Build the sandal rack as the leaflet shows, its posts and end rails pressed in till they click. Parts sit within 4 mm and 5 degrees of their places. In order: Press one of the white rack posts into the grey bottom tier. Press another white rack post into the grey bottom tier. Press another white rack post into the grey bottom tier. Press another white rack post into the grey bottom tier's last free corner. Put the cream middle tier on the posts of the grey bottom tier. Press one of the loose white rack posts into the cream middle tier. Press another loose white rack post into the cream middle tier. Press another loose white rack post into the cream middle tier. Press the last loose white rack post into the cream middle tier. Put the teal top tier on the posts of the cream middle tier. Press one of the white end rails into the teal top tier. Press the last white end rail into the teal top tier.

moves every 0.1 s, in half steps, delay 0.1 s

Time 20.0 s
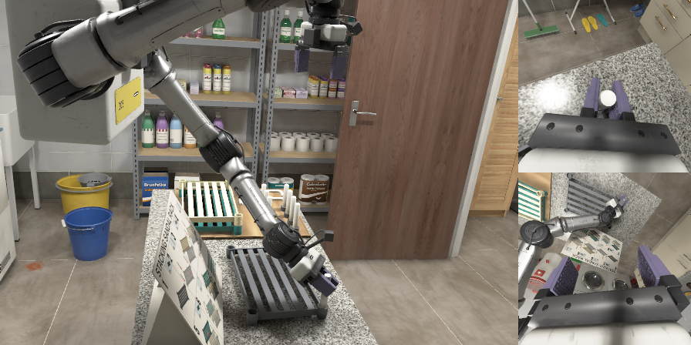C520 R538537523501600502570501428094e504489447 L561670503577555468461500408018e480604573

L498508499
L498502499499500502516
hold
L498500499
hold
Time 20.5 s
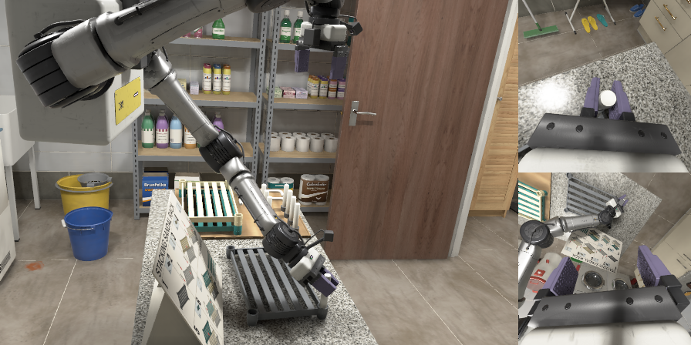C520 R538537523501600502570501428094e504489447 L561670503577555468461500408018e480604573

L502498501
hold
L497498501
L482486508
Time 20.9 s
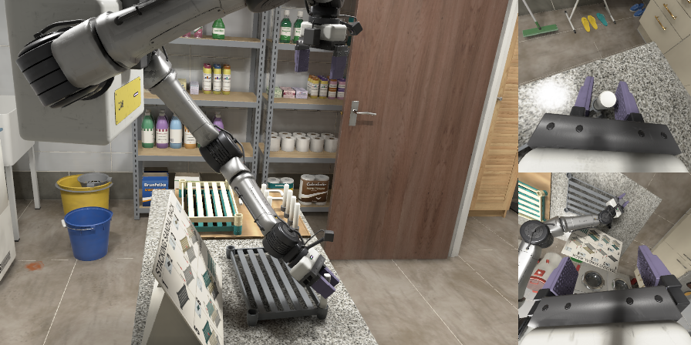C520 R538537523501600502570501428094e504489447 L561670503577555468461500408034e480604573

L464474518501498498500
L447464536500496500500
L438464552500494500500
L448478578500486500500
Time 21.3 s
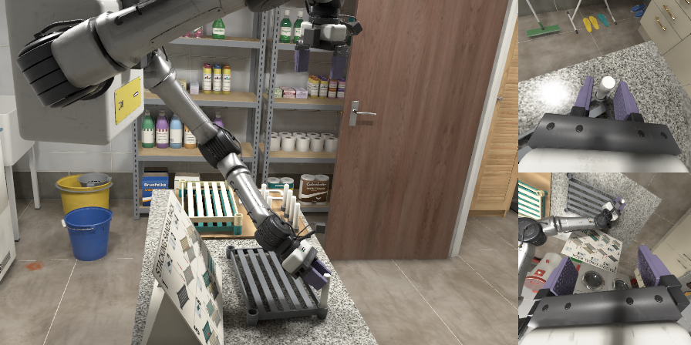C520 R538537523501600502570501428094e504489447 L554664507577555469463500407034e478604583

L464494597500476500500
L475502608500472500500
L474504609500472500500e458494564
L473504611500474500500
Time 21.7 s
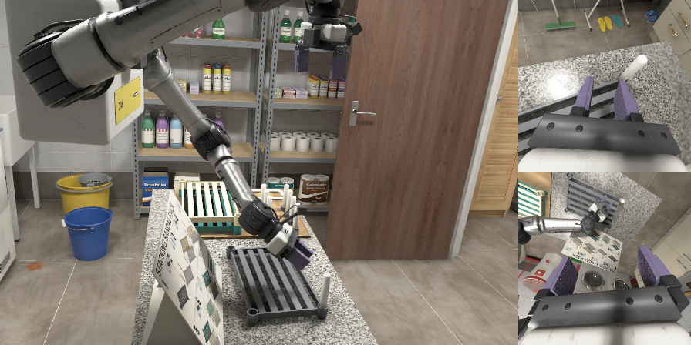C520 R538537523501600502570501428094e504489447 L545662526581555481477500403034e469604599

L474504609500476500500
L474504609500476500500
L473504607500476500500
L474504609502476501500
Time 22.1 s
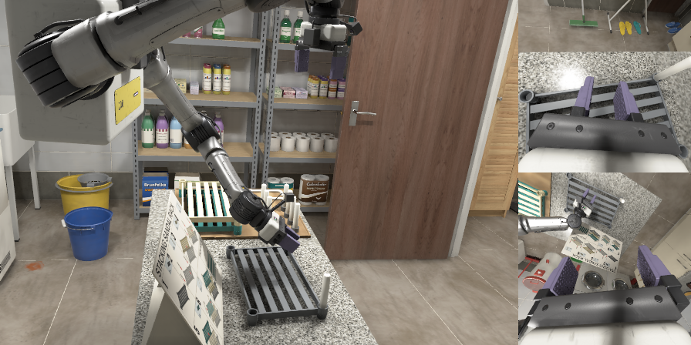C520 R538537523501600502570501428094e504488447 L539662549583556496495499400034e459601613

L474504609502474501500
L474502609500474500500
L475504608500474500500
L474504609500474500500
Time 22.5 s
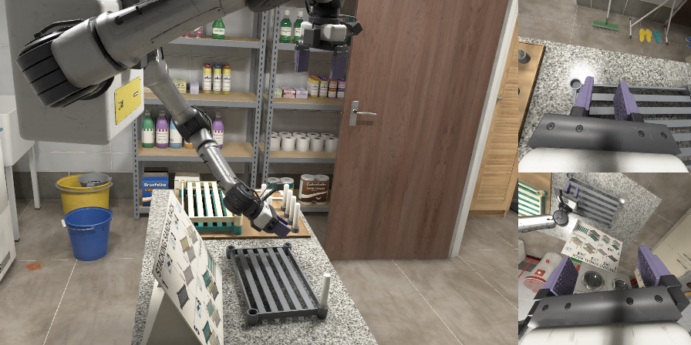C520 R538537523501600502570501428094e504488447 L533663572582556511514499401034e450597623

L474504609500476500500
L472502608502478501500
L472502608502478501500e476466537
L470504607500474500500e479468532
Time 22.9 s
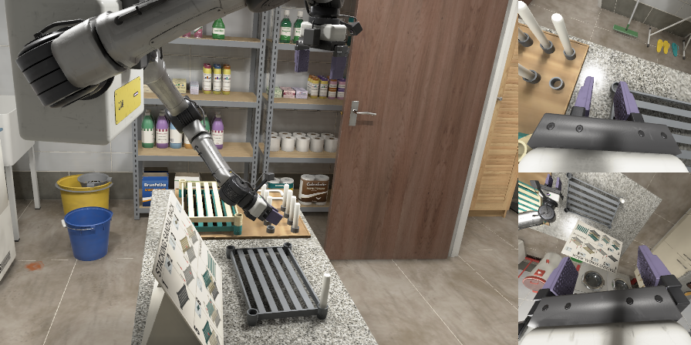C520 R538537523501600502570501428094e504488447 L527664596579556525531499405034e443591632

L470504607500472500500
L469502602500472500500
L470502596502474501500
L476502574502480501500
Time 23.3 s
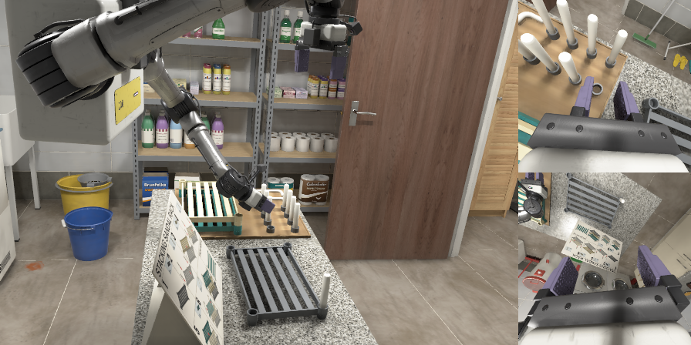C520 R538537523501600502570501428094e504488447 L520665618572556540549499413034e438585638

L485502549500488500500
L492500526500494500500
hold
hold
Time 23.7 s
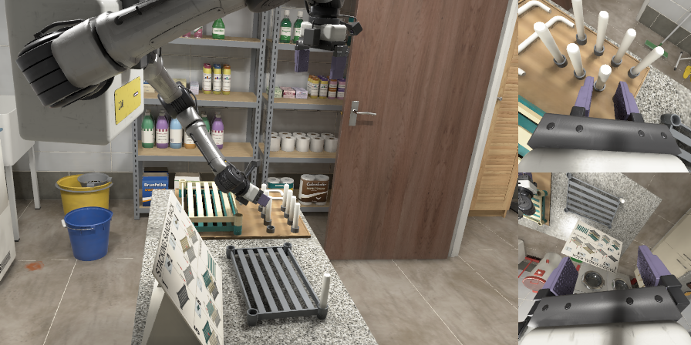C520 R538537523501600502570501428094e504488447 L516665630568557547558500418034e436582640

hold
L512512507500500500494
L525522517
L534526522
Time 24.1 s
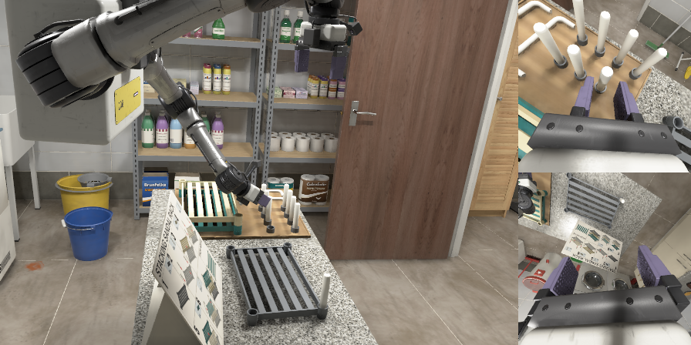C520 R538537523501600502570501428094e504488447 L518667631567557548558500418034e436582640

L533528524499500502504
L529526522
L525522517
L515512511
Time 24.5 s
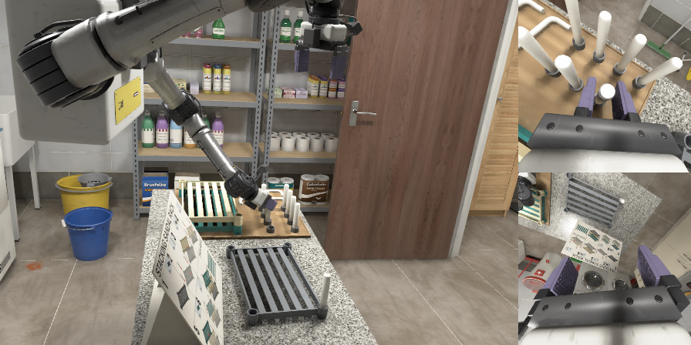C520 R538537523501600502570501428094e504488448 L525672636567557547558500418028e440587636

L505504503
hold
L500500500500500500472
hold
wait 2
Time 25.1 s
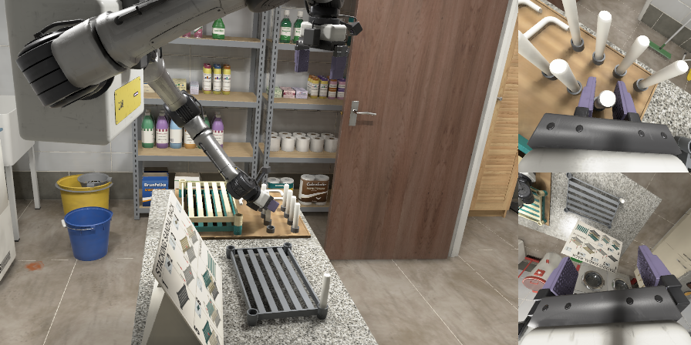C520 R538537523501600502570501428094e504488447 L526673637567557547558500418028e442588635

hold
hold
hold
hold
L500478500
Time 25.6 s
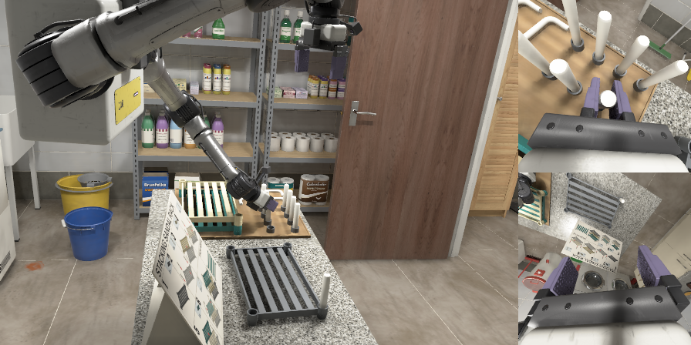C520 R538537523501600502570501428094e504488447 L526673637567557547558500418018e442588635

L499456495
L499448474500508500500
L499454446500516500500
L496470419500522500500
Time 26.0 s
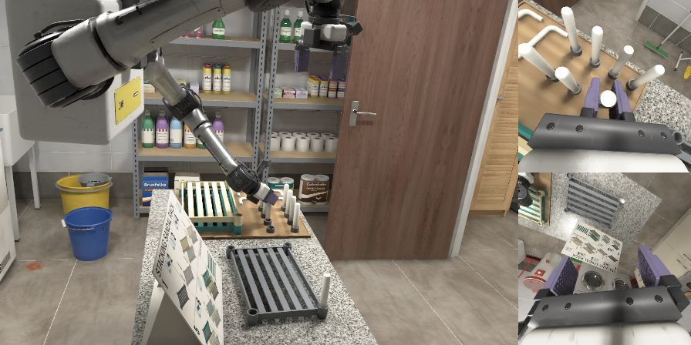C520 R538537523501600502570501428094e504488447 L526665633569557545555500416018e440583638

L497482406500526500500
L496490396500528500500
L495490398498530499500
L494492402498528499500
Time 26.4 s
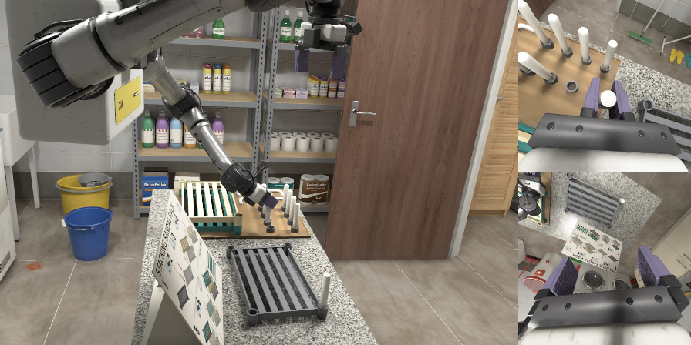C520 R538537523501600502570501428094e504488447 L525661613576557531538500407018e440583639

L496492412500526500500
L497492429500520500500
L497494450500514500500e510504494
L499498474500508500500
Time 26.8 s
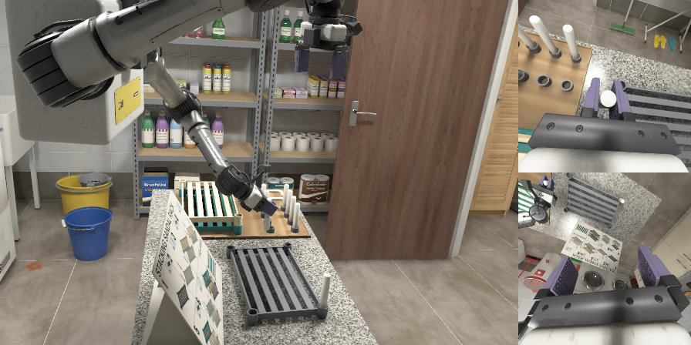C520 R538537523501600502570501428094e504488447 L524659596580557518522500402018e441585637

hold
hold
L499500502
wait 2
L517500494
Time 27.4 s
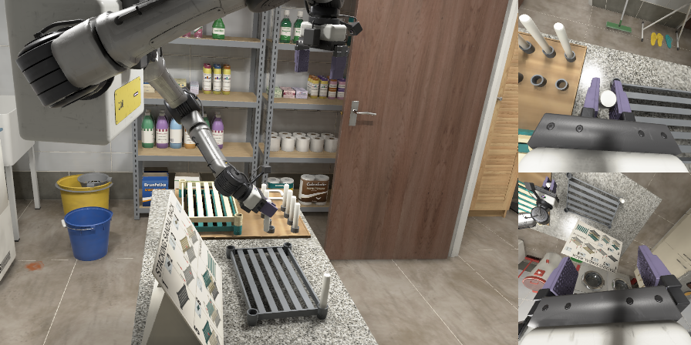C520 R538537523501600502570501428094e504488447 L524659594581557516519500402018e442585637

L537502484
L557502473
L566502469
L563506472
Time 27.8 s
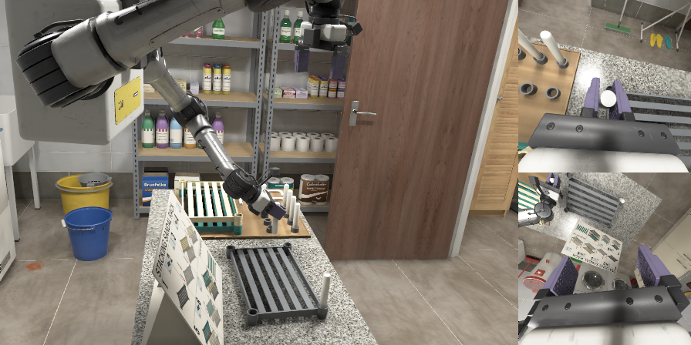C520 R538537523501600502570501428094e504488447 L533659590581557516519500402018e446588633

L550512478
L529522487
L515530495
L504530498
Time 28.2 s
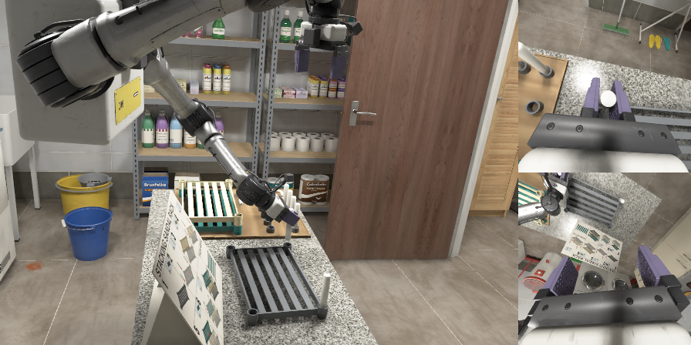C520 R538537523501600502570501428094e504488447 L542662586581557516519500402018e453593626

L500524500
L500522500
L499524502
L498524499
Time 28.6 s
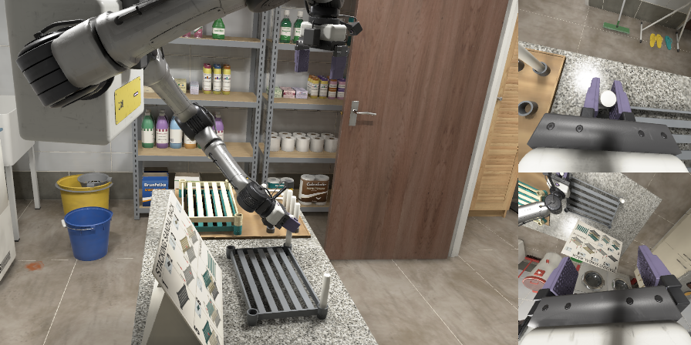C520 R538537523501600502570501428094e504488447 L543668586580557516519500402018e453596623

L498522499
hold
hold
L498506499
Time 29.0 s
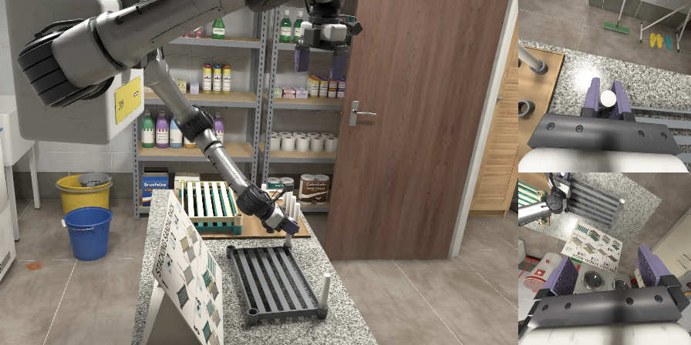C520 R538537523501600502570501428094e504488448 L542670586581557516519500402018e453597622

L500502500500500500516
L500500500
hold
hold
hold
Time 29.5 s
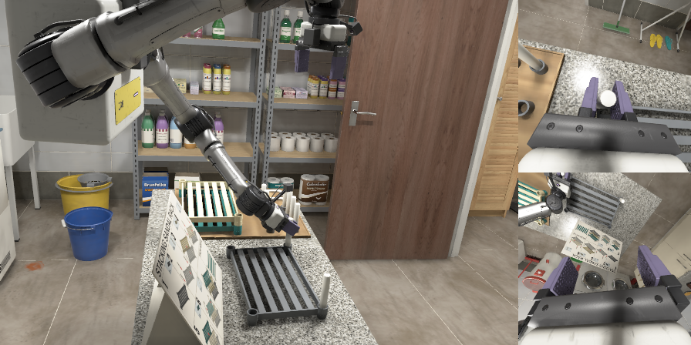C520 R538537523501600502570501428094e504489447 L542670586581557516519500402026e453597622

hold
L500496500
L500478500
L500456500
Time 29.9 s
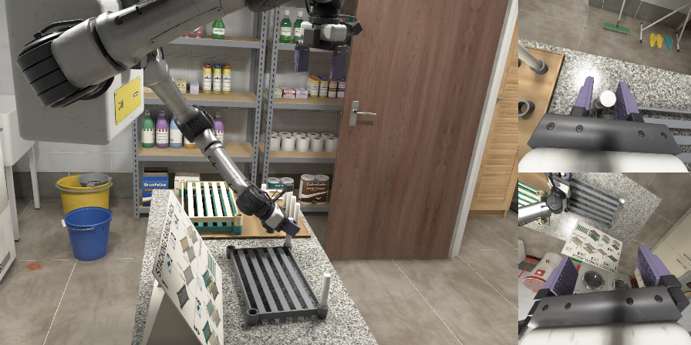C520 R538537523501600502570501428094e504488447 L542670586581557516519500402034e453597622

L502432501
L500422507
L499450538500492500500
L496492574500484500500
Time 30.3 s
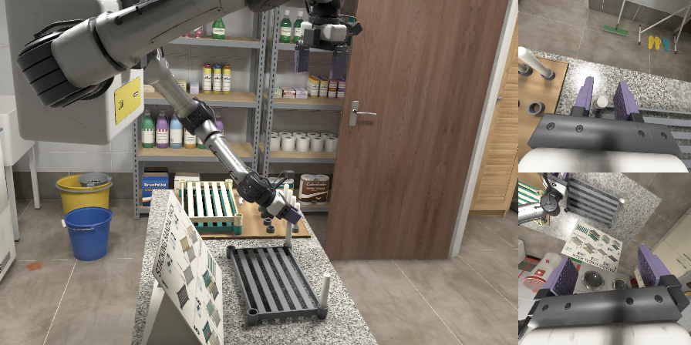C520 R538537523501600502570501428094e504488447 L542657586581557516519500402034e453591628

L495524592500480500500
L495532596500480500500
L494536591501480498500
L495532585501482498500
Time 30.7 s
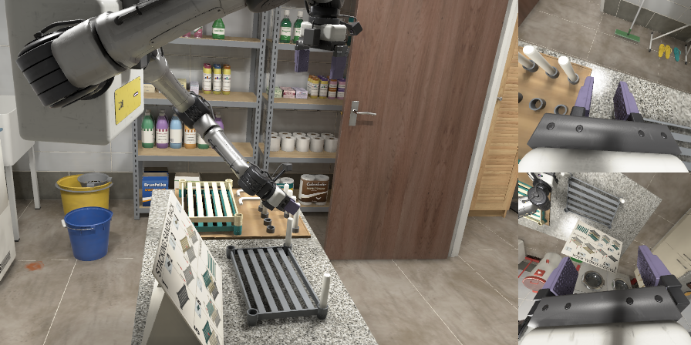C520 R538537523501600502570501428094e504489447 L541659604578557526532500405034e450588632

L496526567500484500500e499498502
L497518549500488500500
L498510524
hold
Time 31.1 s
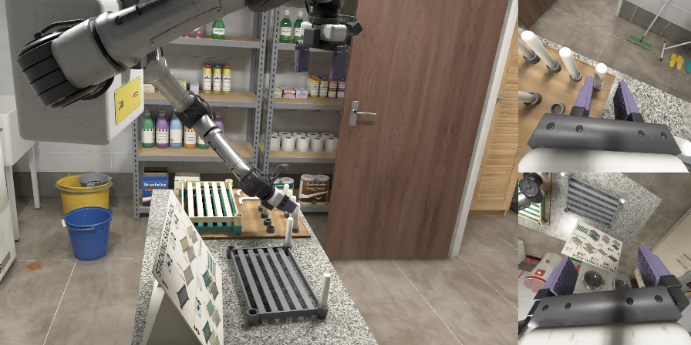C520 R538537523501600502570501428094e504488447 L541664619575556535543500410034e449588632

hold
hold
L514510508500500500494
L529520514
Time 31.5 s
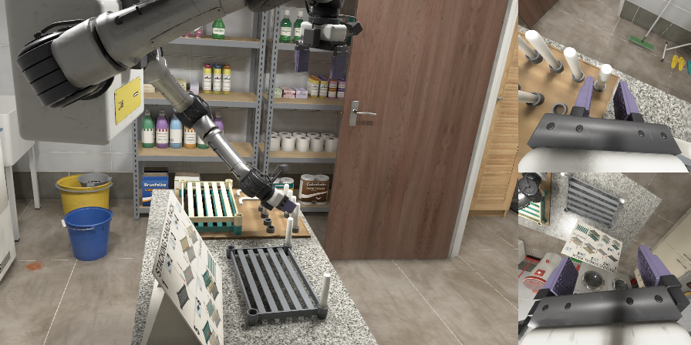C520 R538537523501600502570501428094e504488447 L540665620575556536543500410034e448588632

L537526517
L537528517500498500504
L534526517
L529520514
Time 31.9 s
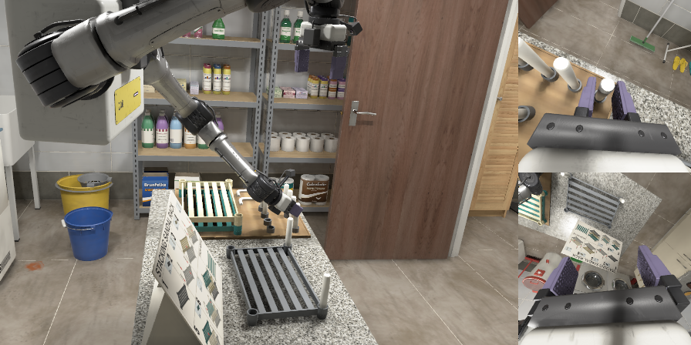C520 R538537523501600502570501428094e504488448 L548671624574556536544500410028e453592627

L516510509
L505504503
hold
L500500500500500500472
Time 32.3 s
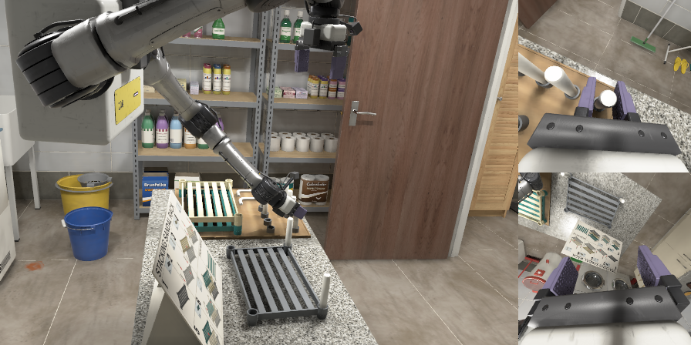C520 R538537523501600502570501428094e504488447 L551673625574556536544500410028e456594624

hold
hold
hold
hold
hold
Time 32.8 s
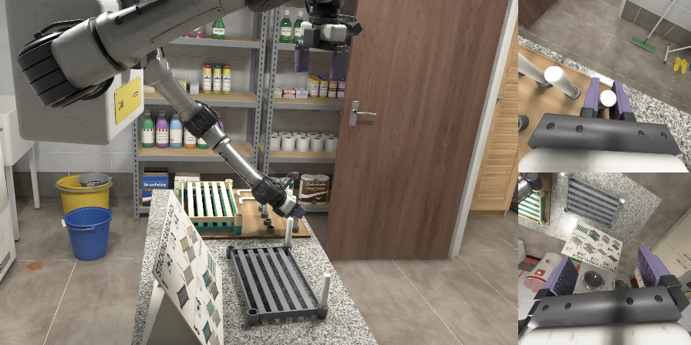C520 R538537523501600502570501428094e504488447 L551673625574556536544500410018e456594624

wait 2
L501476498
L500450496500502500500
L497426485500510500500
L491416467500518500500
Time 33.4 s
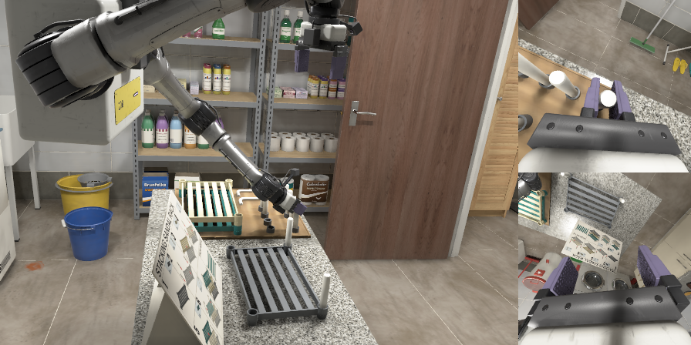C520 R538537523501600502570501428094e504488447 L551668625574556536543500410018e455591627

L485414450500528500500
L484420435500534500500
L481432429500536500500
L480440423498538499500
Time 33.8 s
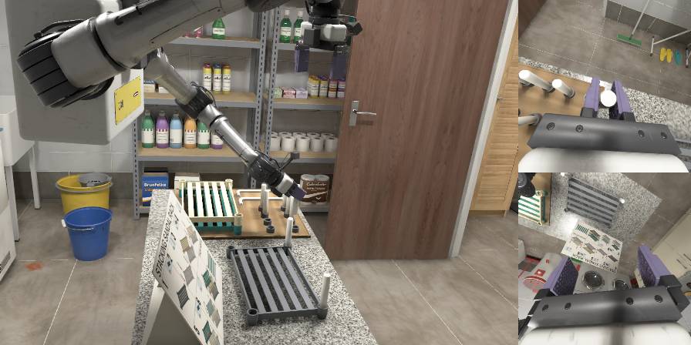C520 R538537523501600502570501428094e504489447 L548650615580556522527500404018e451579637

L476448414498536499500
L472458405500534500500
L468474396500534500500
L468486396500534500500
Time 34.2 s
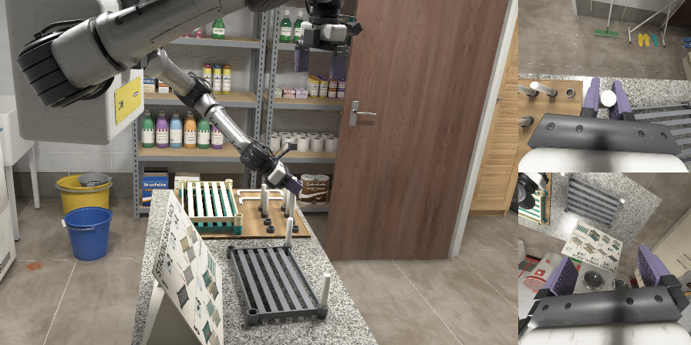C520 R538537523501600502570501428094e504489447 L543639597583556501501500400018e449573642

L468496391499536502500
L470500392499534502500
L473500392498534499500
L473500392498534499500
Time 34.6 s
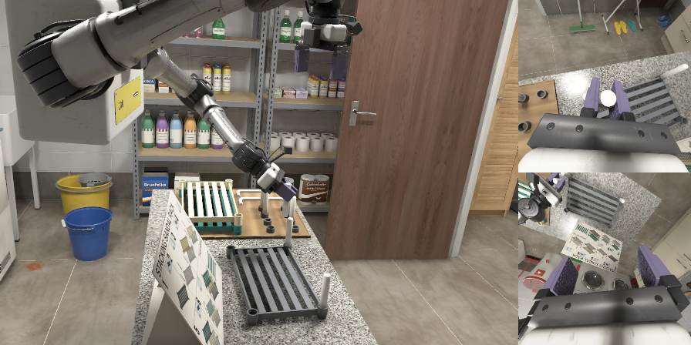C520 R538537523501600502570501428094e504488448 L536637574580557480476500403018e451575640

L475500391500534500500
L477502392500534500500
L477504392500534500500
L476510394499534502500
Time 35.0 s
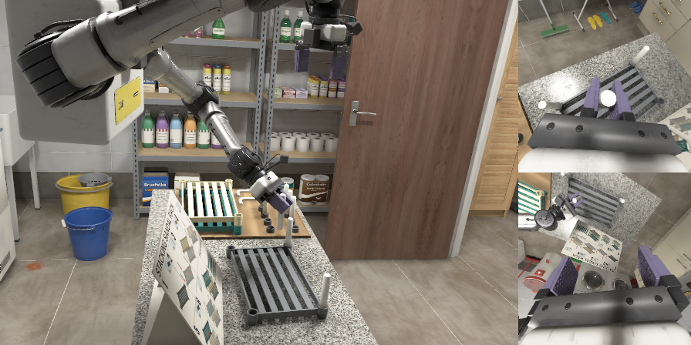C520 R538537523501600502570501428094e504488448 L531637551573556461453500412018e458580634

L471522398499534502500
L467534405500534500500
L461546415500534500500
L460552426500534500500
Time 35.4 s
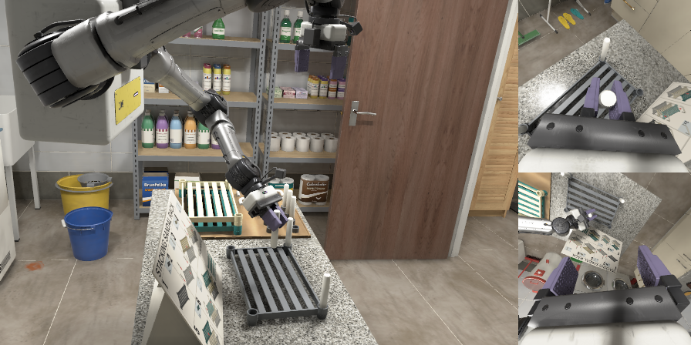C520 R538537523501600502570501428094e504488448 L525642529561556444432500426018e467585625

L457558434500534500500
L458558441499532502500
L465548457499524502500
L477534473500516500500
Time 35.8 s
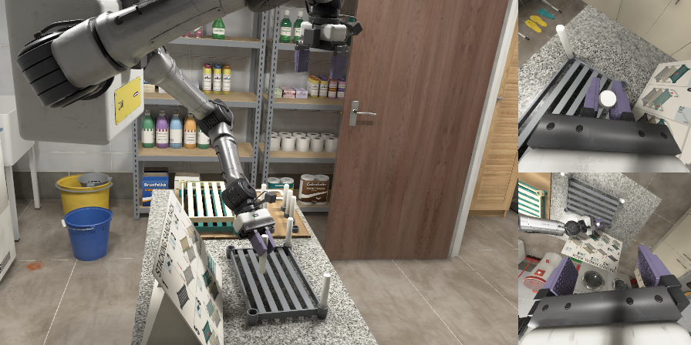C520 R538537523501600502570501428094e504488448 L516654514545556431416500445018e471591615

L486520488
L498506496500504500500
hold
hold
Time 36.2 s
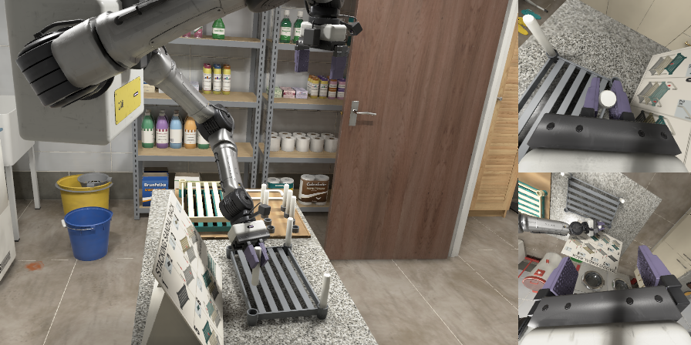C520 R538537523501600502570501428094e504488448 L513659510540556427412500452018e472593612

L498500483
L498500460
L499502435
L497504425
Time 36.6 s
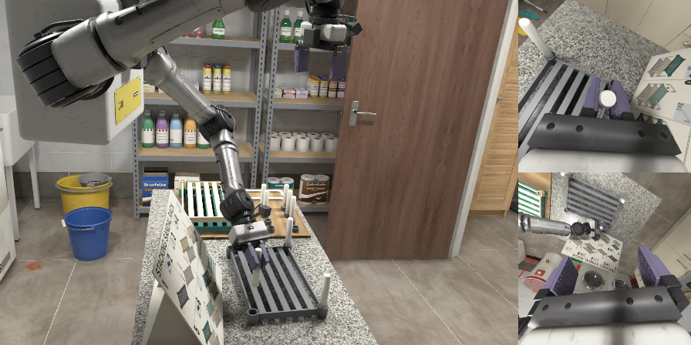C520 R538537523501600502570501428094e504489447 L513659507539556427412500452018e474594609

L495506428
L496512442502498501500
L498522464
L499528481500500500500
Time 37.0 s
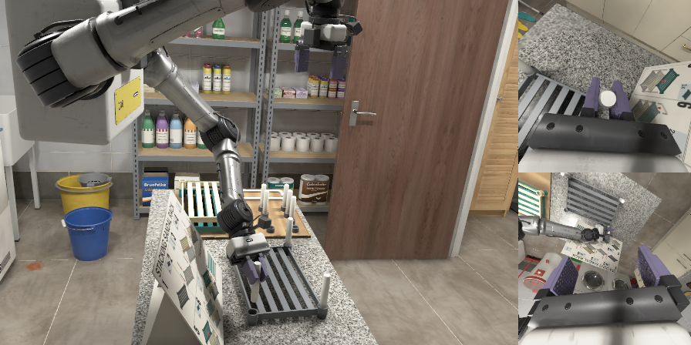C520 R538537523501600502570501428094e504488448 L513660492540556428412500452018e477598597

L500528496
L500526500
L499524502
L499524502
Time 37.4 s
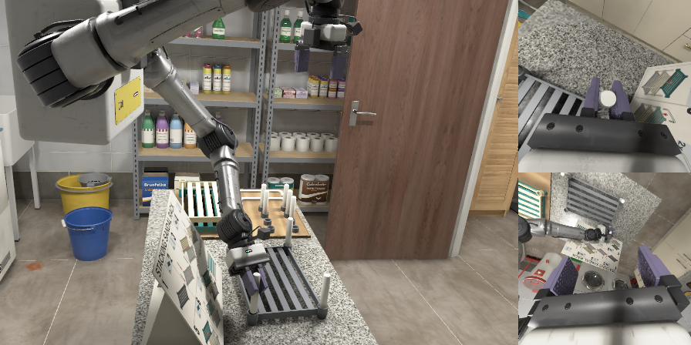C520 R538537523501600502570501428094e504488448 L513666490540556428412500452018e475602593

L501522498
L501520498
L500514500
hold
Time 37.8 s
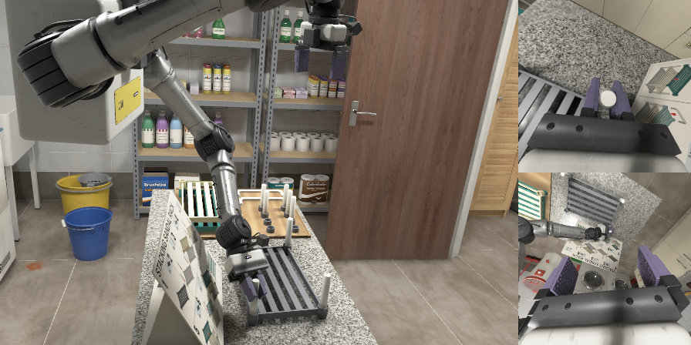C520 R538537523501600502570501428094e504488447 L512670490540556428412500452018e473604592

hold
L500506500
L500502500500500500516
L500500500
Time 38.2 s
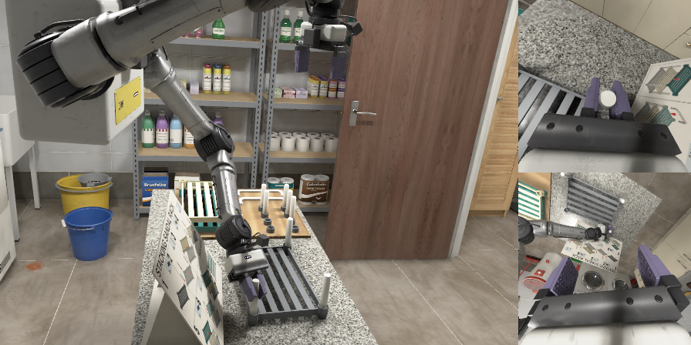C520 R538537523501600502570501428094e504489447 L512670490540556428412500452018e473604592

hold
hold
hold
hold
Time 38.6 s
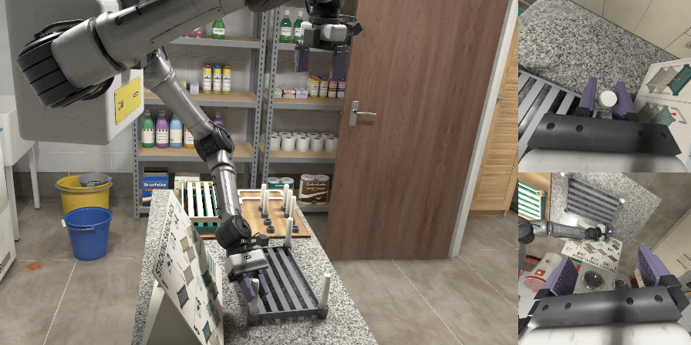C520 R538537523501600502570501428094e504489447 L512670490540556428412500452031e473604592

L499498502
L492486518
L482470538500498500500
L485458561500494500500
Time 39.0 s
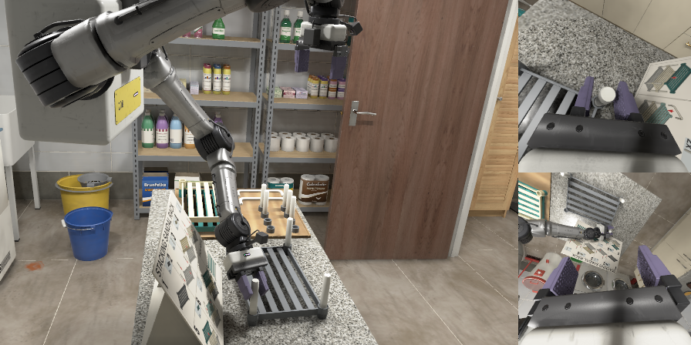C520 R538537523501600502570501428094e504488447 L511668492540556428412500452034e473603594

L497452572500490500500
L528460583500480500500
L556474588500470500500
L559484590499466502500
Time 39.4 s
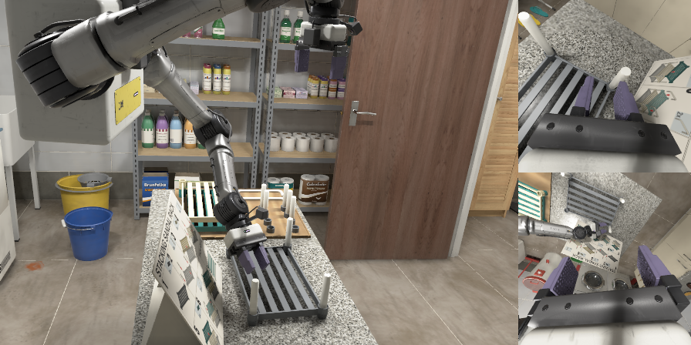C520 R538537523501600502570501428094e504488447 L514659509548557433418500442034e470597608

L551488592499464502500e461494544
L542492596502462501500e453498542
L533496598502462501500
L529498605500462500500
